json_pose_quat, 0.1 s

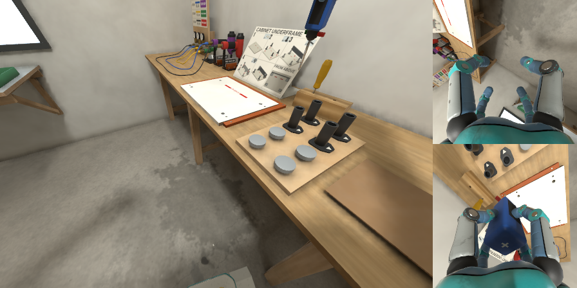R 565 -403 359, 14 -11 -98, 87 49 7, 34, tips 0 -23 121, 24 0 122, 0 25 122, -24 0 122. L 445 301 367, 52 -24 -82, -83 10 -55, 70, tips 0 42 123, 41 0 123, 0 -42 123, -42 0 123. Base. Head -15 42. Camera 159 -22 323, 72 -19 -67, -26 -97 0
{"right": {"position": [0.565, -0.403, 0.359], "rotation": [0.088, 0.505, 0.858, -0.011], "gripper": 0.034, "thumb": [0.000, -0.023, 0.121], "index": [0.024, 0.000, 0.122], "middle": [0.000, 0.025, 0.122], "ring": [-0.024, 0.000, 0.122]}, "left": {"position": [0.445, 0.301, 0.367], "rotation": [0.125, -0.615, 0.730, -0.271], "gripper": 0.070, "thumb": [0.000, 0.042, 0.123], "index": [0.041, 0.000, 0.123], "middle": [0.000, -0.042, 0.123], "ring": [-0.042, 0.000, 0.123]}, "base": [0.000, 0.000, 0.000], "head": [-0.261, 0.733]}

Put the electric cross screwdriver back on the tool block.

{"right": {"position": [0.564, -0.403, 0.360], "rotation": [0.089, 0.505, 0.858, -0.010], "gripper": 0.020, "thumb": [0.000, 0.015, 0.092], "index": [-0.023, 0.000, 0.075], "middle": [0.000, -0.024, 0.073], "ring": [0.024, 0.000, 0.075]}, "left": {"position": [0.443, 0.301, 0.367], "rotation": [0.125, -0.615, 0.730, -0.272], "index": [0.042, 0.000, 0.123]}, "base": [0.040, 0.000, 0.000], "head": [-0.259, 0.733]}
